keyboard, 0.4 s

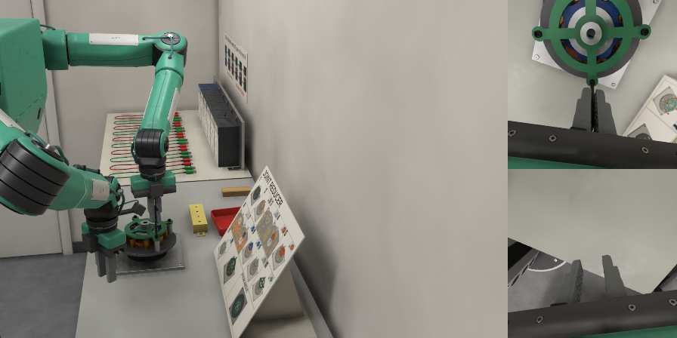R -333 722 1157, -1 100 0, 74 1 -67, 26. L -258 692 1394, 0 100 0, 93 0 38, 5. Base. Camera 843, 0 37 93, 100 -1 0

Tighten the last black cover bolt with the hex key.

L> a1 r6 s1 q29 x4
